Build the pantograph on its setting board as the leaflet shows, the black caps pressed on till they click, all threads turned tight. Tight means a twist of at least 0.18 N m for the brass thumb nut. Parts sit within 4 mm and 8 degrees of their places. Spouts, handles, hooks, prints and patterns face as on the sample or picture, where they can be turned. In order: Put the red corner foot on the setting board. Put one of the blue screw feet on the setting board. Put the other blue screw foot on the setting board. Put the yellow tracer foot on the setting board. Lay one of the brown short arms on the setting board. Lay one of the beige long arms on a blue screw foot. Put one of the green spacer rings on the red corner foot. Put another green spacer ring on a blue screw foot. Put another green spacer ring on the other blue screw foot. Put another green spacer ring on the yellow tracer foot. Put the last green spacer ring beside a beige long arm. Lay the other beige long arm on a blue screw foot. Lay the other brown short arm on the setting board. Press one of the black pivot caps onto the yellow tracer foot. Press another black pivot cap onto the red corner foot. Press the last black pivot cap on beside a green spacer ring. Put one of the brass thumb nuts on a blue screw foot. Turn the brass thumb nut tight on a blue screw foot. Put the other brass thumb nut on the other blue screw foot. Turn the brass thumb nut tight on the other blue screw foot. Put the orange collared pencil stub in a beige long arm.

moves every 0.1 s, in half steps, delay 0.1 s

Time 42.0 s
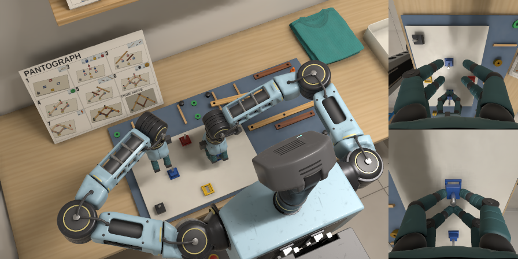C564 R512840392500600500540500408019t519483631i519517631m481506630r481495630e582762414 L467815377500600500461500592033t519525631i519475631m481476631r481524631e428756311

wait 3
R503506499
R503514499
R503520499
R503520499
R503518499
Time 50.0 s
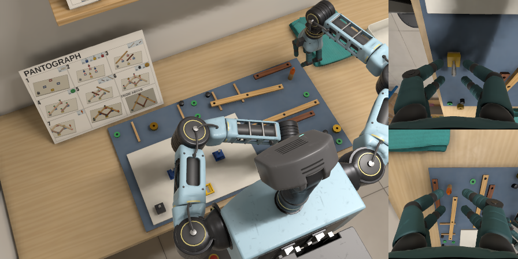C564 R592815473500600500540500408031t519476631i519524631m481523631r481477631e636758410 L575845390519598508461501592033t519525631i519475631m481476631r481524631e493768372

L499502497
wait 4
L498498499
hold
hold
hold
L499498497t500496500i500505500m500505500r500495500
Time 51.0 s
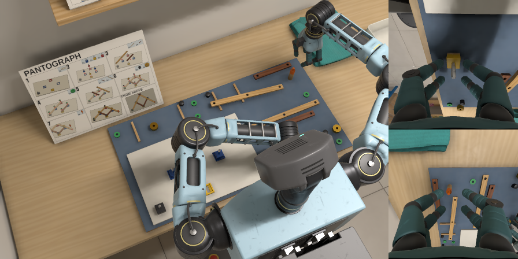C564 R592815473500600500540500408031t519476631i519524631m481523631r481477631e636758410 L575846390519598508461500592033t519525631i519475631m481476631r481524631e493769372

hold
Li500505500m500505500r500495500
Lt500496500i500505500m500505500r500495500
Lt500496501i500505500m500505500r500495500
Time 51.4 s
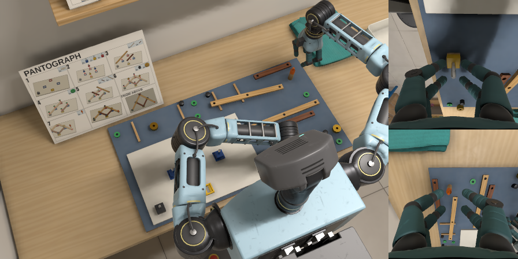C564 R592815473500600500540500408031t519476631i519524631m481523631r481477631e636758410 L575846390519598508461500592025t519521631i519480631m481480631r481520631e493769372

Li500505500m500505500r500495500
Lt500501500i500499500m500505500r500495500
Lm500505500r500495500
Li500500499m500505500r500495500
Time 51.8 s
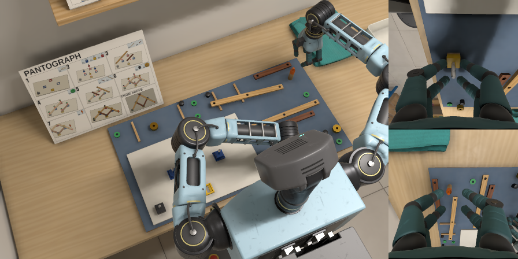C564 R592815473500600500540500408031t519476631i519524631m481523631r481477631e636758410 L575846390519598508461500592023t519520632i519481632m481486631r481514631e493769372

Lm500505500r500495500
Lm500505500r500495500
Lm500505500r500495500
Lm500505500r500495500
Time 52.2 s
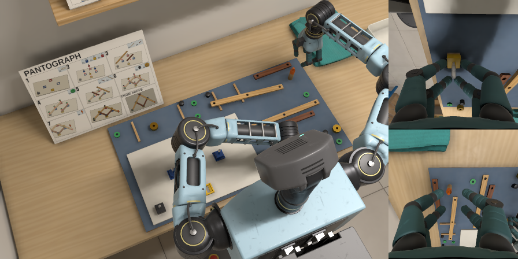C564 R592815473500600500540500408031t519476631i519524631m481523631r481477631e636758410 L575846390519598508461500592023t519520631i519481631m481490631r481509631e493769372

Lt500497499i500504499m500504498r500496498
Lt500492498i500511497m500510495r500491495
Lt500488496i500517494m500515491r500485492
L497496496m500515492
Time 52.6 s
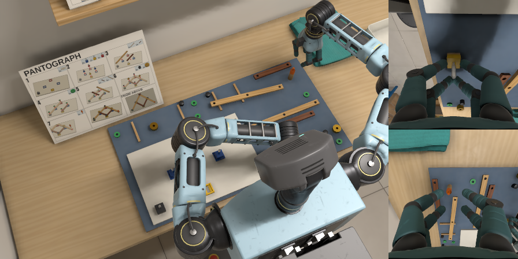C564 R592815473500600500540500408031t519476631i519524631m481523631r481477631e636758410 L575846390519598508461500592020t519519631i519483631m481494631r481506630e493769372

L497488496i500516494
L497478496
L490472493500506500500
L478472487500516500500
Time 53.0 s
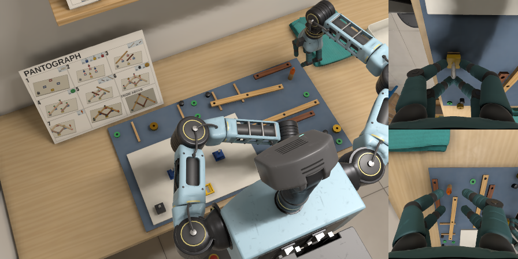C564 R592815473500600500540500408031t519476631i519524631m481523631r481477631e636758410 L575844390519598508461500592019t519518630i519483631m481495630r481506630e493768372

L460478478500528500500
L444482469500538500500
L435486465500546500500
L429488462500550500500
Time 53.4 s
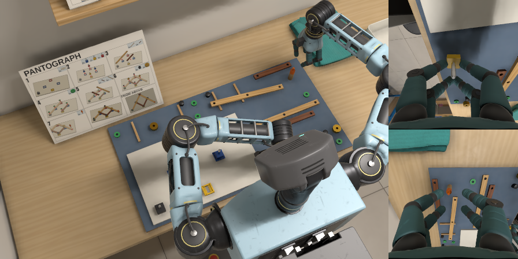C564 R592815473500600500540500408031t519476631i519524631m481523631r481477631e636758410 L569840387520598505475500597019t519518630i519483631m481495630r481506630e486766372

L428490461500550500500
L428492461500550500500
L426492460499552502500
L425492462499552502500
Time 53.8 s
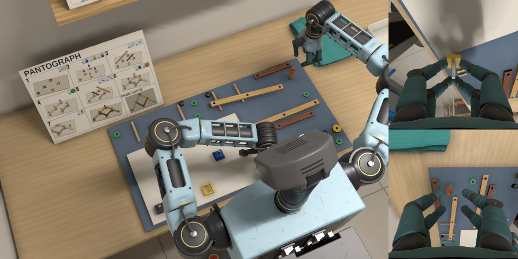C564 R592815473500600500540500408031t519476631i519524631m481523631r481477631e636758410 L558839381521598500502500600019t519518630i519483631m481495630r481506630e475764369

L425492462499552502500
L425494462499550502500
L425494462499550502500
L426494460500550500500
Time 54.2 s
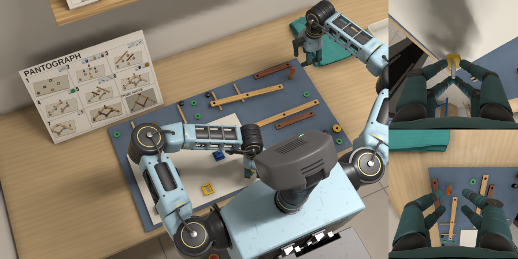C564 R592815473500600500540500408031t519476631i519524631m481523631r481477631e636758410 L546838376520598494530500595019t519518630i519483631m481495630r481506630e464763365

L423492461500550500500
L423492461500552500500e441484457
L422492463499552502500e444484456
L424492464499552502500
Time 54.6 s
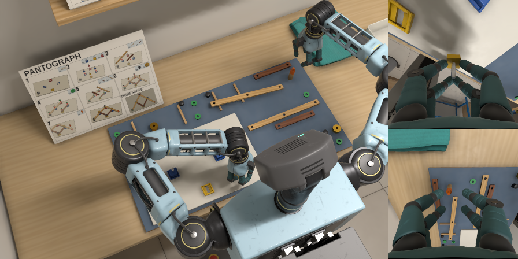C564 R592815473500600500540500408031t519476631i519524631m481523631r481477631e636758410 L534837370518598489555499584019t519518630i519483631m481495630r481506630e454762358

L424492464499550502500
L422494463499550502500
L422494463499550502500
L422496463499550502500
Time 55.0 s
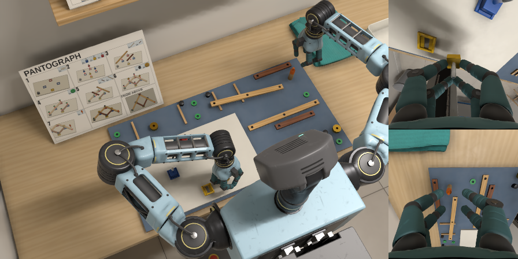C564 R592815473500600500540500408031t519476631i519524631m481523631r481477631e636757410 L522836364514598485576499565019t519518630i519483631m481495630r481506630e445760350

L428500466499548502500
L437504470499542502500
L454512479500530500500
L472516488
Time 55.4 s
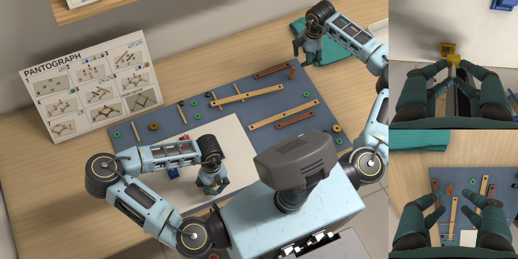C564 R592815473500600500540500408031t519476631i519524631m481523631r481477631e636757410 L512835360510598482589500546019t519518630i519483631m481495630r481506630e438760342

L487514494500508500500
hold
hold
hold
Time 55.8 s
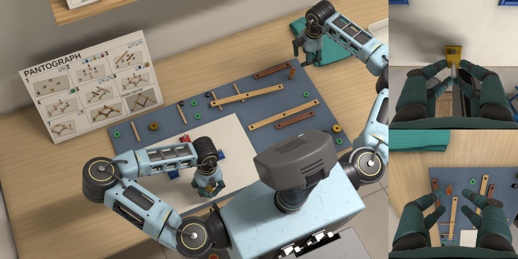C564 R592815473500600500540500408031t519476631i519524631m481523631r481477631e636757410 L508838359509598481592499539019t519518630i519483631m481495630r481506630e437761339

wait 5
L499510497
L499520497500498500500
L499526497
L499524497
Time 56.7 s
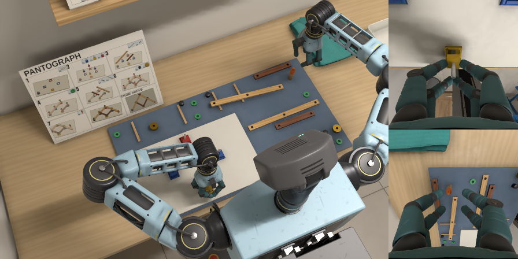C564 R592815473500600500540500408031t519476631i519524631m481523631r481477631e636757410 L508838359509598481592500539019t519518630i519483631m481495630r481506630e437761339

L498522499
L499518497
L499512497
hold
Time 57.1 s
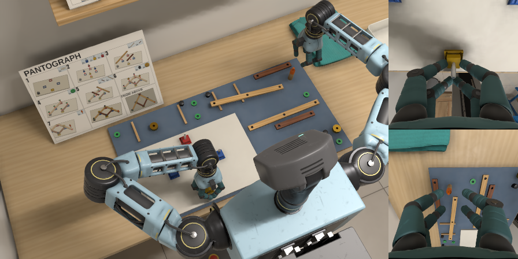C564 R592815473500600500540500408031t519476631i519524631m481523631r481477631e636757410 L508843358509598481592500540019t519518630i519483631m481495630r481506630e437763340

hold
hold
hold
Rt500494502i500506502m500506502r500494502
Rt500481503i500520503m500520503r500480503
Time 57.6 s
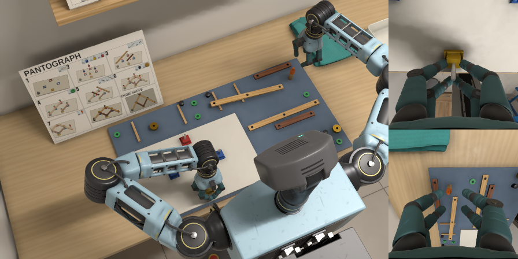C564 R592815473500600500540500408031t519476631i519524631m481523631r481477631e636757410 L508843358509598481592500540019t519518630i519483631m481495630r481506630e437764340

Rt500471503i500534502m500534502r500466502
Rt500465499i500537499m500537499r500463499
Ri500528497m500528497r500472497
Rt500485496
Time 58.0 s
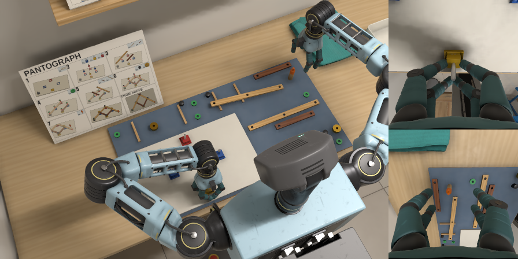C564 R592815473500600500540500408085t519449634i519551635m481551635r481449635e636757410 L508843358509598481592500540019t519518630i519483631m481495630r481506630e437764340

Rt500494498 Lm500513493r500487493
Lm500512493r500488493
Rt500505500i500495499m500495499r500505499 Lt500493498i500513495m500509495r500491495
R493504501t500512500i500488499m500488499r500512499 Lt500498500i500504499m500502499r500499499
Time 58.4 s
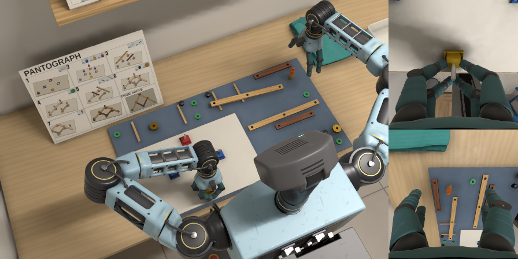C564 R592815473500600500540500408112t519434631i519566632m481566632r481434632e636757410 L508843358509598481592500540019t519518630i519483631m481495630r481506630e437764340

R485512504t500512500 Lt500501500i500499500m500497500r500504500
R475518505t500511500i500489500m500489500r500511500 Lt500503500i500497500m500494500r500506500
R470522507t500511500i500488500m500489500r500511500 L498500499t500505500i500495500m500493500r500507500
R467522508t500512496i500488497m500488497r500512497 L498486499t500508500i500492500m500483501r500516501
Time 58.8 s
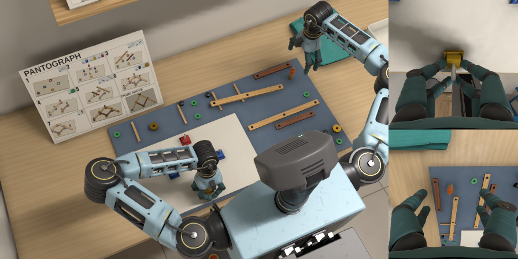C564 R590817473500600500540500408092t519447631i519554631m481554631r481446631e634758411 L508843358509598481592500540023t518520631i519481631m481492630r481509630e437764340

R467524508t500511490i500488492m500489493r500511493 L499468497t500506500i500495500
R467524508t500515484i500486486m500487487r500513487 L489438499502494501500t500501500i500498500
R467524508t500514484i500484483m500484483r500516483 L475416501502486501500t500497500m500495500e481456457
R467526508t500512488i500487486m500486486r500514486 L450410506504474502500
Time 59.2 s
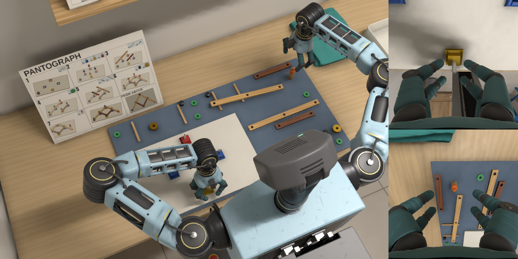C564 R585821475500600500539500408062t519462623i519540625m481541626r481459626e630759413 L508839359509598481591500541035t518526631i519475631m481477631r481523631e436762339

R468526506t500509492i500490490m500490489r500510489 L428420511505462503500
R470524507t500508496i500492494m500492493r500508493 L411440511505454503500
R470524507t500503498i500493497m500493496r500507496 L403458514506450505500m500501500r500499500
R471526508t500504499i500498498m500498498r500502498 L401472515506448505500
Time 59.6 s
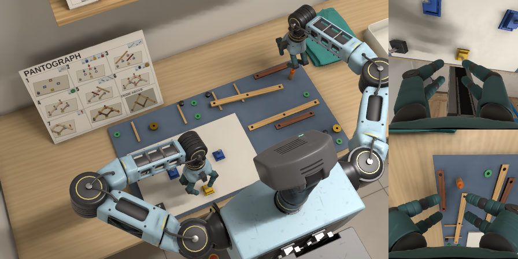C564 R580825477500600500540500408034t519476610i519526611m481526611r481474611e625761415 L498827361511598486583499556031t518523631i519476631m481476631r481525631e431756325

R471526508i500497499m500497499r500503499 L400478517505448507500
R474526507t500502499i500497498m500497498r500503498 L399482519504448509500
R475526505i500499500m500499500r500501500 L399482519504448509500
R478526504t500501500i500499500m500499500r500501500 L397484518504446509500
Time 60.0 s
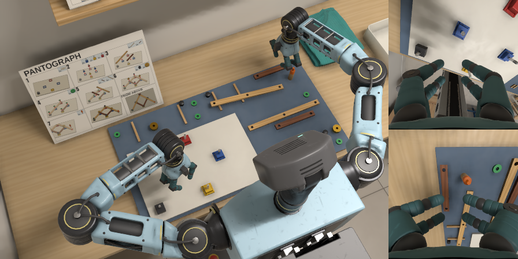C564 R576830478500600500540500408026t519479609i519522609m481522609r481478609e620763416 L483823364511599492564499577031t518523631i519476631m481477631r481524631e427758310

R479526505t500500501 L396484519504446509500
R479526505m500499500 L396484519504446511500
R482526504 L395482521502448510500
R483528503 L395482521502448510500
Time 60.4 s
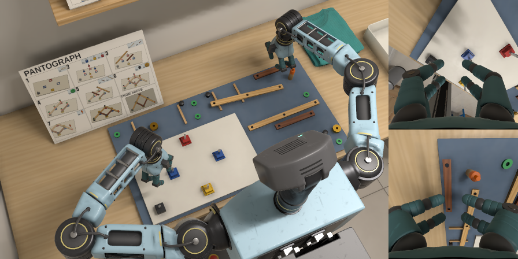C564 R572834480500600500539500408025t519479609i519521609m481521609r481479609e615766417 L466820367509600497539499592031t518523631i519476631m481477631r481524631e427760300

R487528503 L397482522502448510500
R487528503 L398484520501448512500
R490528502 L402484520501450512500
R493526501 L419488515500458509500e501490503
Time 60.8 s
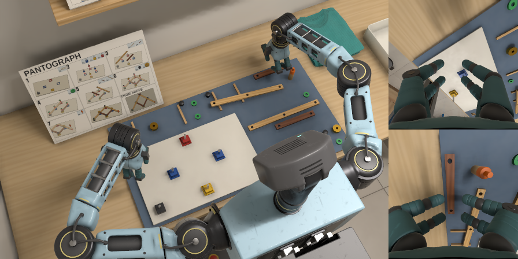C564 R569838480500600500540500408025t519479610i519521609m481521609r481479609e611768418 L450817371505600500512500599031t518523631i519476631m481477631r481524631e427761297

R496526500 L441490511499470506500
R501524498500502500500 L466494505500482504500
R501522498
L496498500
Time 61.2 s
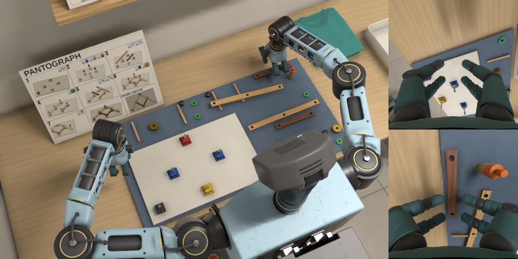C564 R568843481500600500539500408025t519479610i519521609m481521609r481479609e609771418 L439816373501600500493500600031t518523631i519476631m481477631r481524631e427760297

R501508498
hold
hold
hold
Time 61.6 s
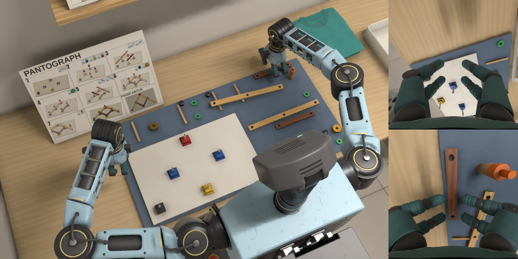C564 R568845481500600500539500408025t519479610i519521609m481521609r481479609e608772418 L438816373500600500492500600031t518523631i519476631m481477631r481524631e427760297

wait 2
R504498497 L503498499
R505500498 L504498500
hold
R504500497
hold
